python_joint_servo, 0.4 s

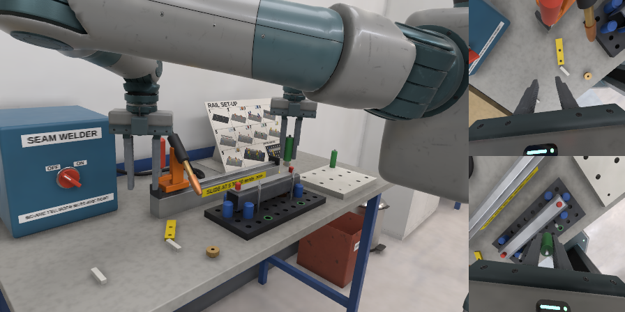R joints 94 29 -95 126 -90 86 -32, 458 -81 174, 0 -1 -100, -77 -64 0, 23. L joints 107 60 -117 114 93 -76 14, 536 359 156, 0 0 -100, -62 -79 0, 42. Torso joints 774. Base. Camera -98 726 444, 67 -69 -28, -71 -71 6
right.servo_j([1.640, 0.502, -1.665, 2.200, -1.564, 1.494, -0.565])
right.gripper.move(0.023)
left.servo_j([1.876, 1.042, -2.038, 1.990, 1.629, -1.327, 0.239])
left.gripper.move(0.042)
torso.move(0.774)
base.move(0.000, 0.000, 0.000)

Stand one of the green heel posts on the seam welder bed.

right.servo_j([1.627, 0.234, -1.653, 2.135, -1.566, 1.485, -0.361])
right.gripper.move(0.000)
left.servo_j([1.874, 1.042, -2.038, 1.991, 1.628, -1.326, 0.241])
torso.move(0.775)
